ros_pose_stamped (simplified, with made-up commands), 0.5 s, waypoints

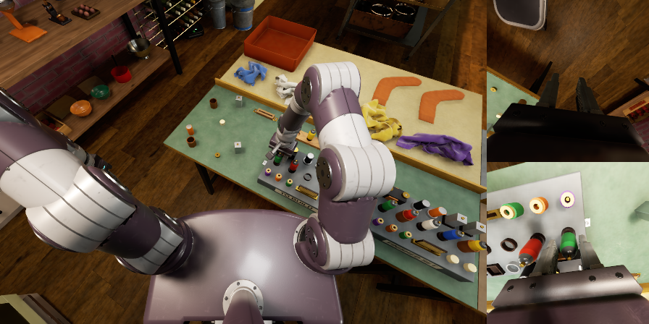R 427 -150 114, 2 0 -100, 50 87 1, 41. L 265 452 227, 0 0 -100, 0 100 0, 34. Base. Head 0 62. Camera 6 1 863, 47 0 -88, 0 -100 0
right_pose: {position: {x: 0.4272, y: -0.1505, z: 0.1139}, orientation: {x: 0.256, y: 0.967, z: 0.000, w: 0.009}}
right_gripper: {position: 0.0409}
left_pose: {position: {x: 0.2649, y: 0.4521, z: 0.2271}, orientation: {x: -0.002, y: 1.000, z: 0.000, w: 0.001}}
left_gripper: {position: 0.0337}
base: {forward: 0.0000, left: 0.0000, turn_left: 0.000}
head: {pan: 0.000, tilt: 1.084}

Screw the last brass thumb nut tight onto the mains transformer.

right_pose: {position: {x: 0.4283, y: -0.1474, z: 0.1584}, orientation: {x: 0.254, y: 0.967, z: 0.000, w: 0.009}}
left_pose: {position: {x: 0.2650, y: 0.4522, z: 0.2267}, orientation: {x: -0.002, y: 1.000, z: 0.000, w: 0.001}}
head: {pan: -0.002, tilt: 1.084}
